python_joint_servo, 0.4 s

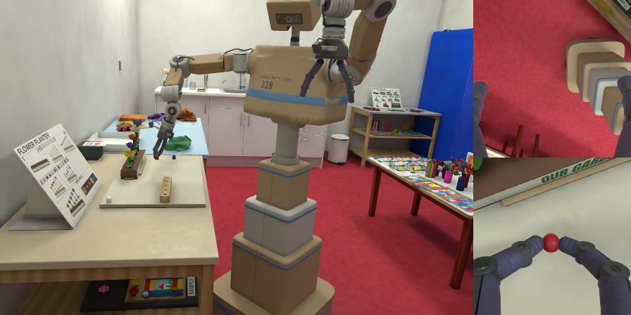R joints 83 55 -118 97 -62 -28 -75, 370 -471 101, 16 -30 -94, -89 -46 -1, 12, tips 0 -16 145, 0 13 146. L joints 145 26 -145 75 -83 51 -152, 417 380 474, 0 0 -100, 0 -100 0, 126, tips 0 75 146, 0 -74 147. Torso joints 588. Base. Camera 1336 860 562, -73 -63 -27, -67 74 5
right.servo_j([1.451, 0.959, -2.056, 1.701, -1.074, -0.484, -1.310])
right.gripper.move(0.012)
right.move_thumb(0.000, -0.016, 0.145)
right.move_index(0.000, 0.013, 0.146)
left.servo_j([2.531, 0.452, -2.531, 1.312, -1.453, 0.892, -2.652])
left.gripper.move(0.126)
left.move_thumb(0.000, 0.075, 0.146)
left.move_index(0.000, -0.074, 0.147)
torso.move(0.588)
base.move(0.000, 0.000, 0.000)

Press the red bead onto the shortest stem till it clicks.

right.servo_j([1.564, 0.748, -1.982, 1.239, -1.207, -0.226, -1.435])
right.gripper.move(0.001)
right.move_thumb(0.000, -0.001, 0.139)
right.move_index(0.000, -0.009, 0.135)
left.servo_j([2.533, 0.454, -2.530, 1.315, -1.454, 0.891, -2.651])
